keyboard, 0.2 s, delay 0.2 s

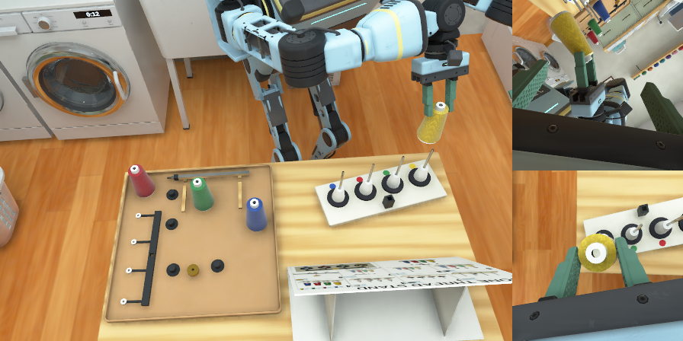R 378 749 660, 11 86 -50, -97 -2 -24, 41. L 541 690 644, -91 38 -15, -19 -73 -65, 110. Base. Camera 1008, -5 83 56, 100 6 0

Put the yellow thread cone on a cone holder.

R> d5 f4 s20 i1 x10
